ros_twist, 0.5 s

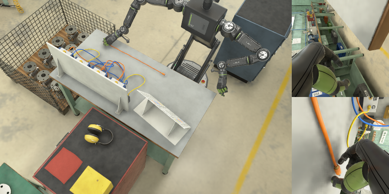R 487 -654 814, 6 -75 -66, 100 8 0, 17, tips 15 24 124, 15 70 125, 6 43 74, -10 40 66, -22 40 59. L 326 456 854, 3 74 -67, -100 4 0, 18, tips 15 -24 125, 15 -71 126, 6 -44 75, -10 -40 66, -22 -39 59. Base. Camera 1514 480 2550, -40 -26 -88, -59 81 3

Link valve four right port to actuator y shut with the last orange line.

right_twist: {linear: {x: -0.001, y: 0.000, z: -0.002}, angular: {x: 0.00, y: 0.00, z: 0.00}}
right_gripper: {position: 0.011}
right_thumb: {thumb_x: 0.000, thumb_y: 0.008, thumb_z: 0.000}
right_index: {index_x: 0.000, index_y: -0.010, index_z: 0.000}
right_middle: {middle_x: 0.000, middle_y: 0.000, middle_z: 0.000}
right_ring: {ring_x: 0.000, ring_y: 0.000, ring_z: 0.000}
right_little: {little_x: 0.000, little_y: 0.000, little_z: 0.000}
left_twist: {linear: {x: 0.000, y: 0.000, z: 0.000}, angular: {x: 0.00, y: 0.00, z: 0.00}}
left_gripper: {position: 0.018}
left_thumb: {thumb_x: 0.000, thumb_y: 0.000, thumb_z: 0.000}
left_index: {index_x: 0.000, index_y: 0.000, index_z: 0.000}
left_middle: {middle_x: 0.000, middle_y: 0.000, middle_z: 0.000}
left_ring: {ring_x: 0.000, ring_y: 0.000, ring_z: 0.000}
left_little: {little_x: 0.000, little_y: 0.000, little_z: 0.000}
cmd_vel: {linear: {x: 0.000, y: 0.000}, angular: {z: 0.000}}
